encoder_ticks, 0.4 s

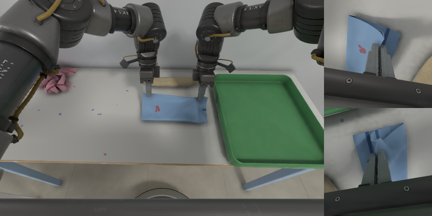R joints 104 11 -126 79 -67 36 67, 531 -159 68, -31 1 -95, -95 2 31, 2. L joints 102 -6 -129 63 -66 46 67, 546 55 70, -31 1 -95, 95 -2 -31, 2. Torso joints 641. Base. Head 0 55. Camera 122 0 566, 57 0 -82, 0 -100 0
3230,2171,617,2951,1290,2458,2816,2,3214,1978,582,2763,1293,2566,2809,2,641,0,0,2048,2049,2673

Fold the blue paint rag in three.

3180,2085,525,2762,1271,2599,2697,3,3152,1876,401,2554,1312,2779,2709,3,642,0,0,2048,2049,2673
